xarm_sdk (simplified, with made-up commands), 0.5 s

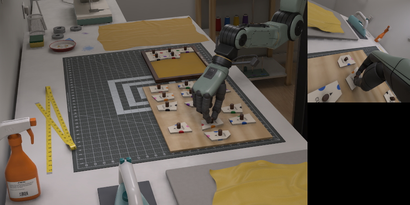R 693 54 37, 0 0 -100, 100 -1 0, 0, tips 20 44 148, 22 70 149, 8 52 83, -13 48 73. Base. Camera 1790 1010 795, -60 -67 -44, -73 68 -5
arm.set_servo_cartesian([692.9, 54.4, 36.9, -180.0, -0.1, 89.3])
arm.set_gripper_position(0)
arm.move_thumb(19.7, 43.6, 147.7)
arm.move_index(21.5, 70.4, 149.2)
arm.move_middle(8.2, 52.2, 82.5)
arm.move_ring(-13.4, 48.5, 73.0)
base.move(0.0, 0.0, 0.0)

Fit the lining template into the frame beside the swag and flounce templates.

arm.set_servo_cartesian([691.0, 52.7, 47.9, -180.0, -0.1, 89.3])
arm.move_thumb(20.5, 50.3, 145.8)
arm.move_index(22.2, 64.5, 147.3)
arm.move_middle(8.2, 52.5, 76.6)
arm.move_ring(-13.4, 50.3, 68.4)
